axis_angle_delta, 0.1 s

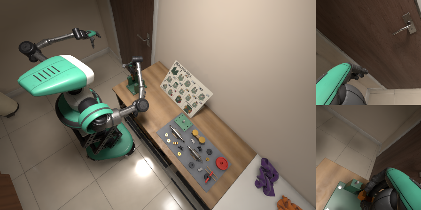R 460 63 182, -6 -21 -98, 12 97 -21, 11, tips 15 34 124, 21 60 125, 4 59 126, -12 85 124, -27 92 108. L 384 485 258, 18 11 -98, -85 -48 -21, 96, tips 15 12 123, 21 -106 124, 4 -106 125, -13 -107 122, -28 -104 102. Base. Camera 42 -647 1187, 35 31 -88, 76 -64 7

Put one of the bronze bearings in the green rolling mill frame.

right position: 0.4 3.0 -1.8; rotation: 0.03 0.01 1.00 5.7; gripper: 0.0; thumb: 0.1 1.0 -0.3; index: 0.0 -0.6 -0.1; middle: 0.0 -0.3 -0.1; ring: 0.0 0.0 0.0; little: 0.0 0.0 0.0
left position: 0.0 0.0 0.0; rotation: -0.68 -0.58 -0.45 0.1
base: 0.0 0.0 0.0
